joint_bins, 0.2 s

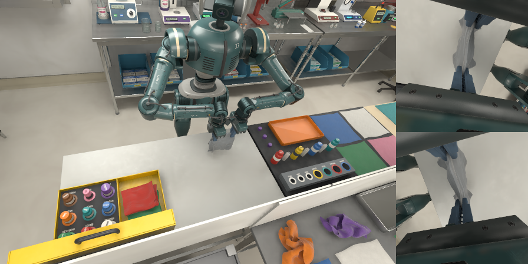R joints 65 30 -81 112 70 -90 -13, 372 -60 136, -1 8 -100, 100 5 -1, 4. L joints 67 26 -83 112 69 -90 -5, 367 40 137, 0 -6 -100, -100 -3 0, 4. Torso joints 488. Base. Camera 931 -417 961, -57 27 -77, 27 95 13

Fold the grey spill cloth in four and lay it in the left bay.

128 128 128 128 128 128 128 4 128 128 128 128 128 128 128 2 128 128 128 128
